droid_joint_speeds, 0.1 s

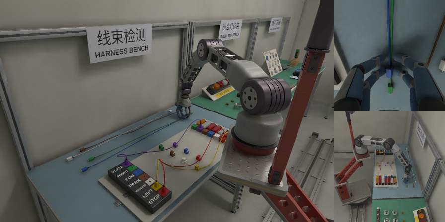R joints 50 73 67 -3 39 -26, 620 -530 816, -2 -2 -100, 93 -36 -1, 17, tips 18 -15 147, 18 17 147, -18 16 147, -18 -15 147. Torso joints 566. Base. Camera 236 792 1527, 32 -84 -44, -93 -38 3

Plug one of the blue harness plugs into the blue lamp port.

[0.00, 0.00, 0.00, 0.00, 0.00, 0.00, 0.96, 0.000, 0.070, -0.035, 0.000, -0.112, -0.054, 0.000, -0.104, -0.054, 0.000, 0.111, -0.059, 0.000, 0.000, 0.000, 0.00]
